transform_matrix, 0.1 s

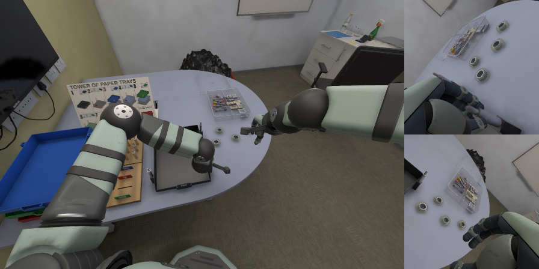R 503 -99 309, 0 0 -100, 100 10 0, 30, tips 13 18 105, 20 60 105, 5 61 105, -9 34 55. L 509 51 103, 9 -5 -99, -99 -8 -9, 4, tips 12 -32 104, 21 -51 106, 5 -45 105, -8 -36 47. Base. Camera 132 14 708, 65 12 -75, 19 -98 0
right matrix: -0.099 0.995 -0.002 0.503 0.995 0.099 -0.004 -0.099 -0.004 -0.003 -1.000 0.309; gripper: 0.030; thumb: 0.013 0.018 0.105; index: 0.020 0.060 0.105; middle: 0.005 0.061 0.105; ring: -0.009 0.034 0.055
left matrix: 0.076 -0.993 0.092 0.509 -0.996 -0.080 -0.046 0.051 0.053 -0.088 -0.995 0.103; gripper: 0.004; thumb: 0.012 -0.032 0.104; index: 0.021 -0.051 0.106; middle: 0.005 -0.045 0.105; ring: -0.008 -0.036 0.047
base: 0.000 0.000 0.000

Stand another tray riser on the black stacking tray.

right matrix: -0.099 0.995 -0.002 0.503 0.995 0.099 -0.005 -0.100 -0.004 -0.003 -1.000 0.309
left matrix: 0.075 -0.993 0.093 0.509 -0.996 -0.079 -0.046 0.050 0.053 -0.089 -0.995 0.101; gripper: 0.000; thumb: 0.017 -0.043 0.100; index: 0.018 -0.038 0.101; middle: 0.006 -0.046 0.105
